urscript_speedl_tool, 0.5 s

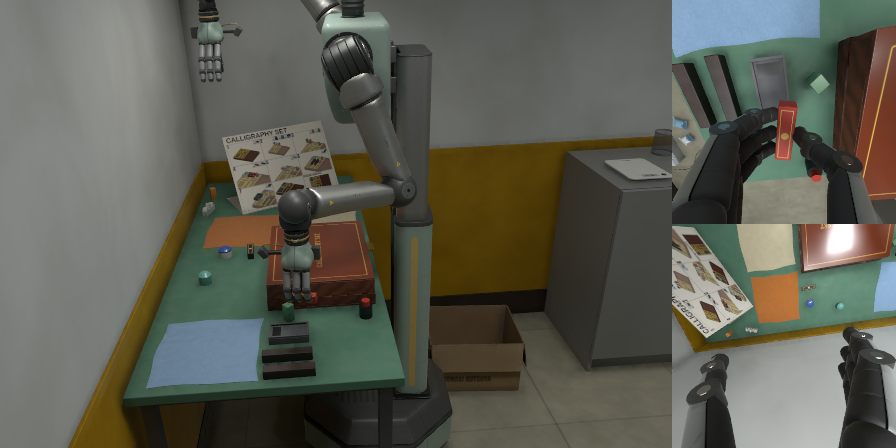R -379 297 1759, 0 100 0, -1 0 -100, 126, tips 0 -75 145, 23 74 147, 0 74 147, -23 74 147. L -114 742 1187, 0 100 1, 14 -1 99, 15, tips 0 18 145, 23 -14 147, 0 -14 146, -23 -14 147. Base. Camera 858, -2 42 91, 100 4 0

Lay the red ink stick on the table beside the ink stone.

speedl(in_tool([0.001, -0.001, 0.000, 0.00, 0.00, 0.00]), a=5) # right
rq_move(0) # right
set_thumb([0.000, 0.000, 0.000]) # right
set_index([0.000, 0.000, 0.000]) # right
set_middle([0.000, 0.000, 0.000]) # right
set_ring([0.000, 0.000, 0.000]) # right
speedl(in_tool([-0.150, -0.032, 0.090, 0.02, 0.00, -0.37]), a=5) # left
rq_move(254) # left
set_thumb([0.000, 0.000, 0.000]) # left
set_index([0.000, 0.000, 0.000]) # left
set_middle([0.000, 0.000, 0.000]) # left
set_ring([0.000, 0.000, 0.000]) # left
set_base([0.000, 0.000, 0.000])
